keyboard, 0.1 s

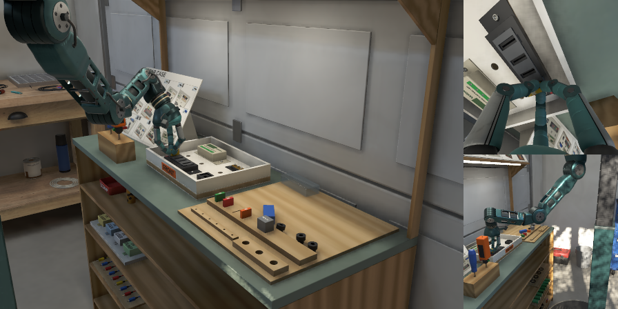R -205 484 1471, 6 100 4, -90 4 44, 3, tips 0 -11 151, 6 3 150, -9 5 151. Base. Camera 1389, 0 32 95, 100 1 0

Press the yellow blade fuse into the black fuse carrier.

> f3 z5 index 1 0 0
